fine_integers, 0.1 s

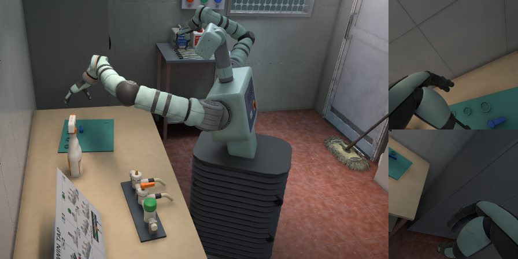R 399 -363 331, -1 0 -100, 100 -1 -1, 29, tips 13 18 105, 20 60 105, 5 60 105. L 719 128 184, 12 -23 -97, -69 -72 8, 81, tips 12 11 103, 20 -89 104, 5 -89 105. Base. Camera -94 1502 973, 18 -85 -50, -97 -25 8
39899,-36281,33117,-22240,-22104,57,2915,1287,1840,10461,1965,6032,10531,538,5998,10545,71898,12761,18442,27503,-10907,2901,8060,1226,1071,10314,2006,-8903,10434,524,-8928,10495,0,0,0

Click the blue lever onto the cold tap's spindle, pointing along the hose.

39920,-36276,33155,-22235,-22112,47,2940,1300,1821,10463,1961,6026,10532,535,6003,10541,72658,10633,18351,28166,-10776,3582,8060,1227,1098,10316,1956,-8897,10448,529,-8947,10479,6,0,1
